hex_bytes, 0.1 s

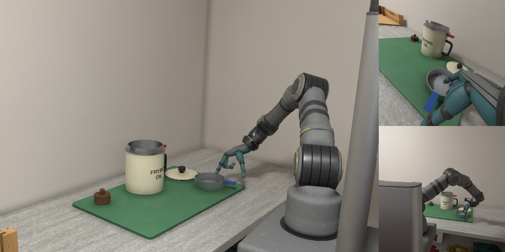R 164 491 1404, -13 91 -40, -89 7 45, 61, tips 12 -11 103, 13 89 104, 5 36 63. Base. Camera 560, 1 23 97, 100 -4 0

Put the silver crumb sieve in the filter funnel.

8057FB8138008008004857FF83280F7FA7D280D800800800800800800
